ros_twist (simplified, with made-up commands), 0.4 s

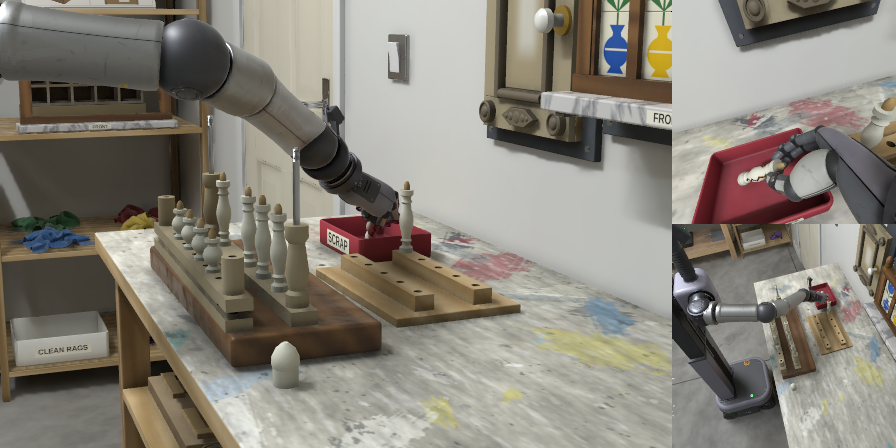R 678 26 66, 26 77 -59, 81 -51 -30, 13, tips 12 27 104, 20 53 105, 6 52 104, -8 30 55. Base. Camera 74 -1413 364, 35 92 -20, 94 -35 0

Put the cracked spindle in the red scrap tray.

twist: {linear: {x: 0.000, y: 0.000, z: 0.000}, angular: {x: 0.00, y: 0.00, z: 0.00}}
gripper: {position: 0.022}
thumb: {thumb_x: -0.001, thumb_y: -0.022, thumb_z: 0.003}
index: {index_x: 0.001, index_y: 0.016, index_z: 0.002}
middle: {middle_x: 0.000, middle_y: 0.016, middle_z: 0.002}
ring: {ring_x: 0.000, ring_y: 0.002, ring_z: -0.004}
cmd_vel: {linear: {x: 0.000, y: 0.000}, angular: {z: 0.000}}
